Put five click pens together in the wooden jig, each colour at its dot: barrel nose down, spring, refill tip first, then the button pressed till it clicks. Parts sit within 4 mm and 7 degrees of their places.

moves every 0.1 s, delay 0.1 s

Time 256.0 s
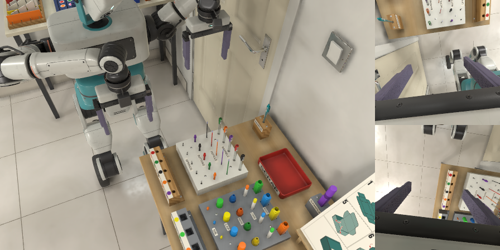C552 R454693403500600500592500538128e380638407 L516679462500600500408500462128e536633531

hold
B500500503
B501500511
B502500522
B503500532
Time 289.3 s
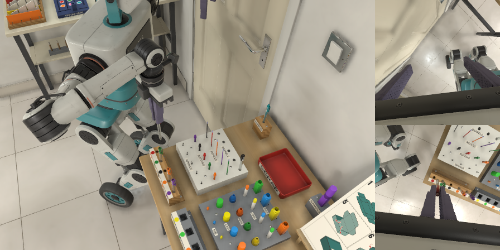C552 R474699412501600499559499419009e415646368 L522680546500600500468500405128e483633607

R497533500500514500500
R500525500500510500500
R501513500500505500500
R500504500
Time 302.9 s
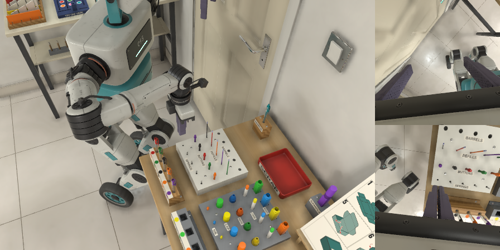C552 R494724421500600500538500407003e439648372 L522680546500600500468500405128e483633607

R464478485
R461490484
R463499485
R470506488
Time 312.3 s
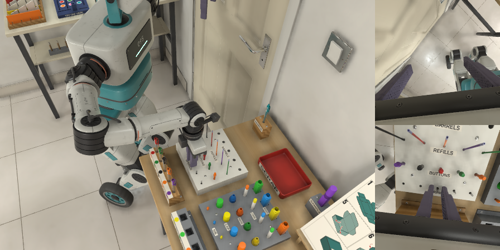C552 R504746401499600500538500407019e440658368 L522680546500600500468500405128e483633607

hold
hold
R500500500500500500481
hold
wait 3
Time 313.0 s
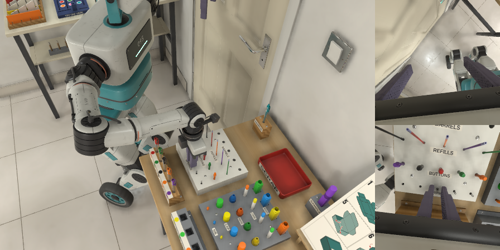C552 R504746401500600500538500407007e440659368 L522679546500600500468500405128e483633607

hold
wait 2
R500490501
R500478500
R500466500
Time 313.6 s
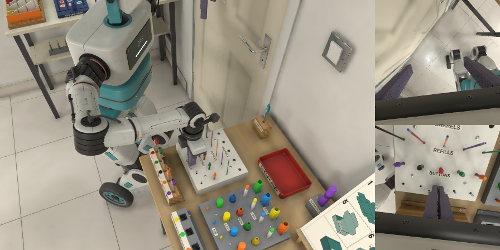C552 R504744402500600500538500407003e439658368 L522679546500600500468500405128e483633607

R499457499
R495452498
R488454496e484485501
R475465490
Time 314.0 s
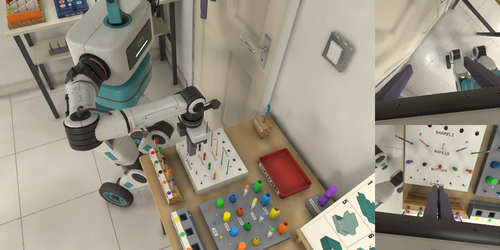C552 R503727401500600500538500407003e435653368 L522680546500600500468500405128e483633607

R464477485
R461489484
R463498485
R471506489
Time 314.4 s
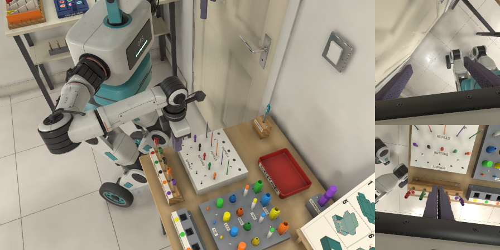C552 R489715396501600500538500407003e421654365 L522679546500600500468500405128e483633607

R480509492
R490507496
hold
hold
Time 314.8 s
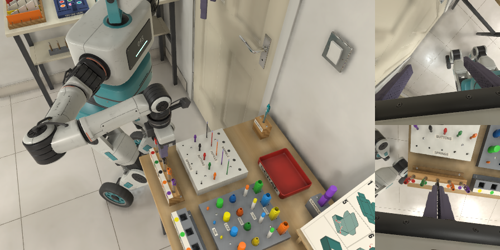C552 R480718392500600500538500407003e412661363 L522679546500600500468500405128e483633607

R500500500
R500501500
R500505500
R500509500
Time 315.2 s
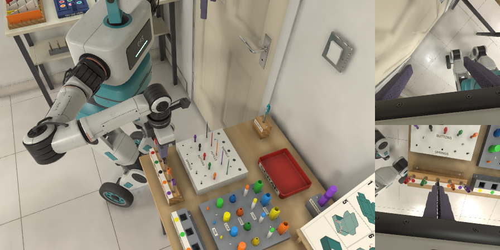C552 R480718392500600500538500407003e412661363 L522679546500600500468500405128e483633607

R500510499
R500509500
R500506500
hold
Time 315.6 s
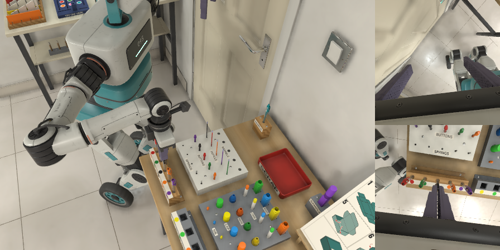C552 R480722392500600500538500407003e411662362 L522679546500600500468500405128e483633607

hold
hold
R500500500500500500516
hold
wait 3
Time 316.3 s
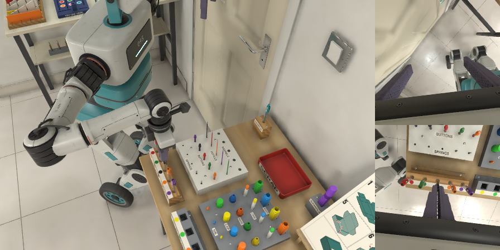C552 R480722392500600500538500407011e411663362 L522679546500600500468500405128e483633607

hold
hold
hold
R507493500
R516487500e514486503
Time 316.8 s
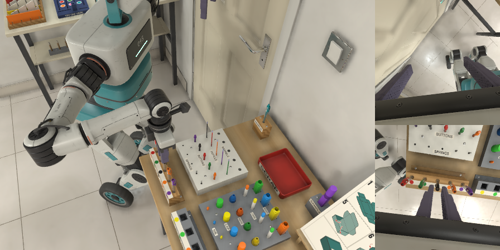C552 R480722392500600500538500407019e411663362 L522679546500600500468500405128e483633607

R530491500e526480506
R542500499e536480508
R547511499
R544519499
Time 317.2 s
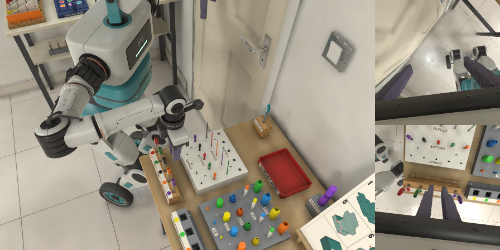C552 R492719392499600500538500407019e423655365 L522679546500600500468500405128e483633607

R533531499
R522540500
R511542500
R503537499e506510499
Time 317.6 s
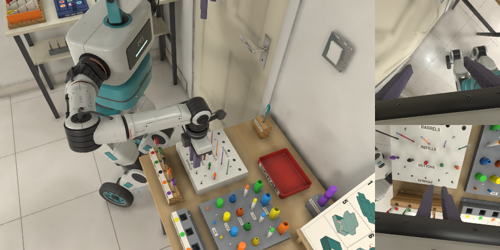C552 R507732391499600500538501407019e437656368 L522679546500600500468500405128e483633607

R500529500
R500520500
R500511500
R500503500
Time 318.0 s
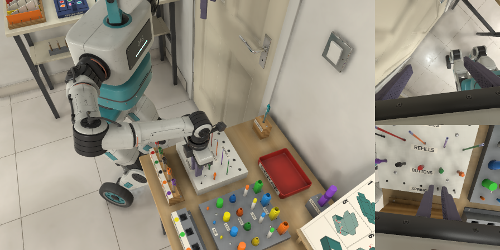C552 R508745391499600500538500407019e440660367 L522679546500600500468500405128e483633607

hold
hold
R500500500500500500481
hold
hold
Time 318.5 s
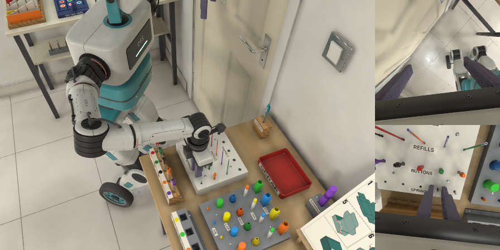C552 R508746391500600500538500407019e439660367 L522679546500600500468500405128e483633607

hold
hold
hold
R500492500
R500483500
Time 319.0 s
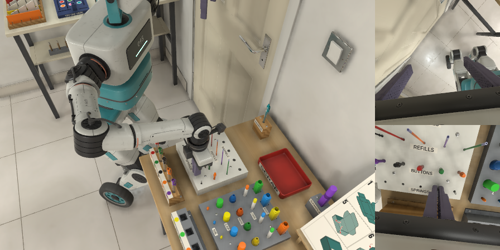C552 R508746391500600500538500407003e439660367 L522679546500600500468500405128e483633607

R500470500
R499459499
R496452498
R490452496e486485501
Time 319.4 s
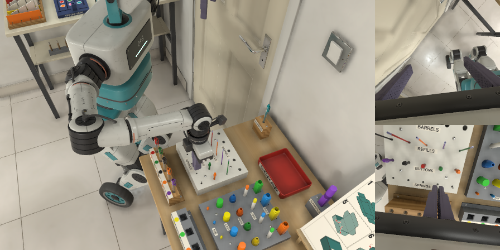C552 R508734391500600500538500407003e437657367 L522679546500600500468500405128e483633607

R477460491e475490497
R465473486e466499493
R460487484
R461498484
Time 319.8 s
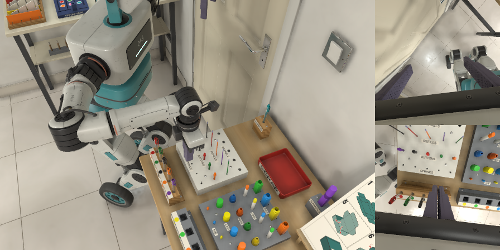C552 R498716387501600500538500407003e426653366 L522680546500600500468500405128e483633607

R470506488
R479509492
R490506496
R497503499
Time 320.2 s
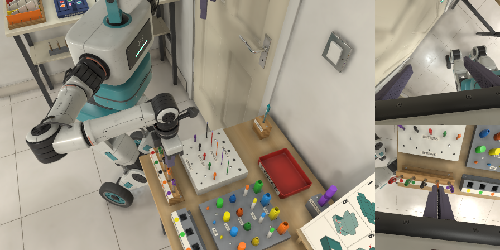C552 R485717382500600500538500407003e413660363 L522679546500600500468500405128e483633607

hold
hold
R500504499
R500509499
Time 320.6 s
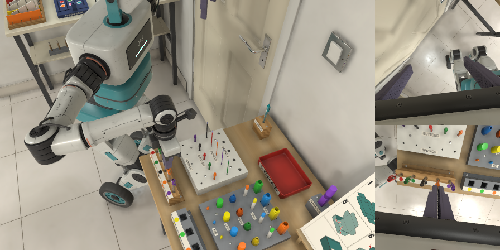C552 R484718382500600500538500407003e413661363 L522679546500600500468500405128e483633607

R500511500
R500510501
hold
hold
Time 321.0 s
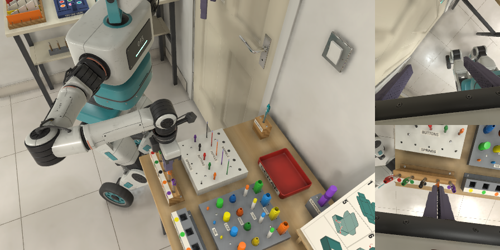C552 R484722382500600500538500407003e412662362 L522679546500600500468500405128e483633607

R500500499
hold
R500500500
hold
R500500500500500500516
R500500500
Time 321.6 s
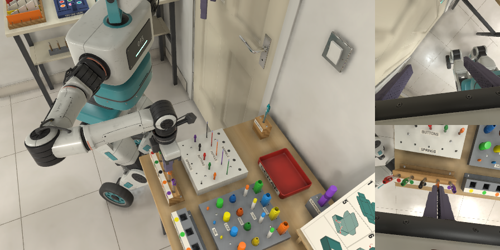C552 R484722382500600500538500407003e412662362 L522679546500600500468500405128e483633607

hold
hold
hold
hold
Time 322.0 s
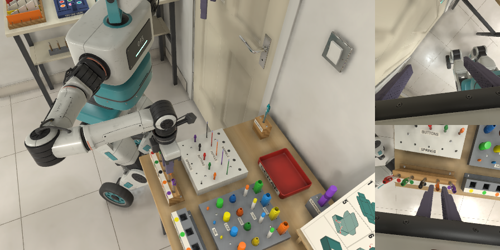C552 R484722382500600500538500407019e412662362 L522679546500600500468500405128e483633607

hold
hold
R507493500
R516488500
R530492500
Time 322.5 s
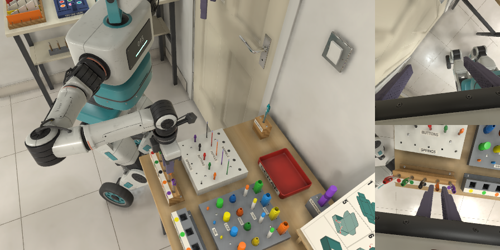C552 R485721382500600500538500407019e413661363 L522679546500600500468500405128e483633607

R542500499e537482508
R547510499e541485510
R544519499e539494510
R533531499e530505506
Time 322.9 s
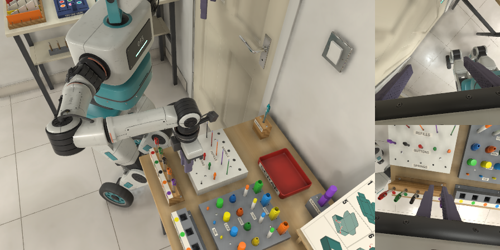C552 R502721381499600500538501407019e429654366 L522679546500600500468500405128e483633607

R521541499e520512502
R510542499e511512500
R503537500
R501528500
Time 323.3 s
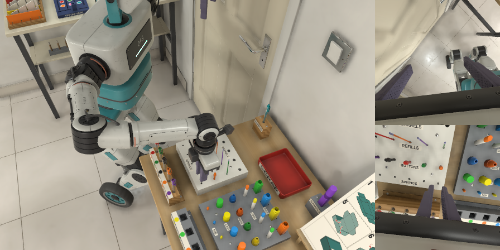C552 R512737381499600500538501407019e440658368 L522680546500600500468500405128e483633607

R500521499
R499511500
hold
hold
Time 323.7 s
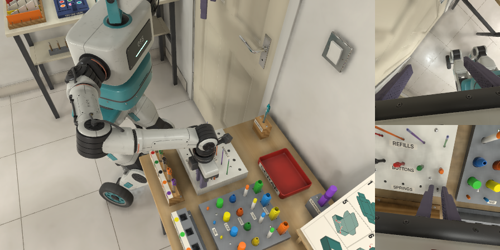C552 R512746381499600500538500407019e441661367 L522679546500600500468500405128e483633607

hold
R501500500500500500481
hold
R500500500
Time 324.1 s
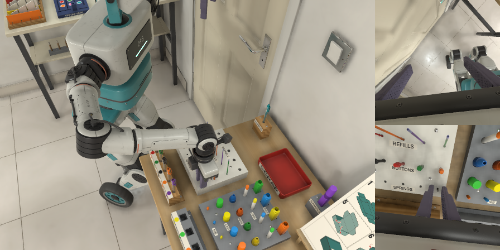C552 R512746381500600500538500407019e440661367 L522679546500600500468500405128e483633607

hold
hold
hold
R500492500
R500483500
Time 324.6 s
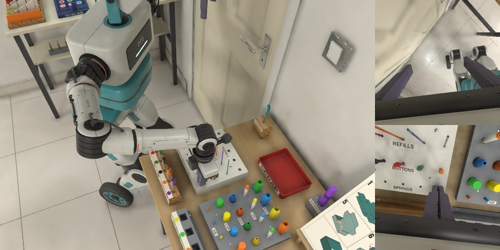C552 R512746381500600500538500407003e440661367 L522679546500600500468500405128e483633607

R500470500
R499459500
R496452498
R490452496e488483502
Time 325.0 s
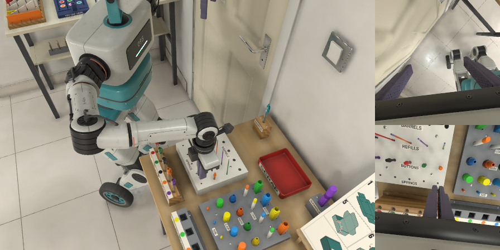C552 R512731381500600500538500407004e438658368 L522679546500600500468500405128e483633607

R477461491
R465473486
R460486484
R462497484
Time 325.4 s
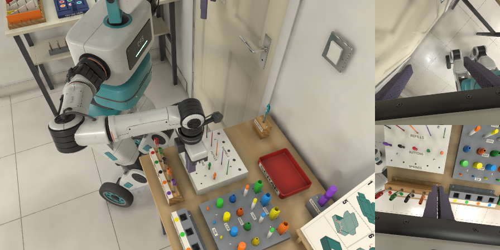C552 R500716376501600500538500407003e428654366 L522679546500600500468500405128e483633607

R470506487
R479509492
R490506496
R497502499
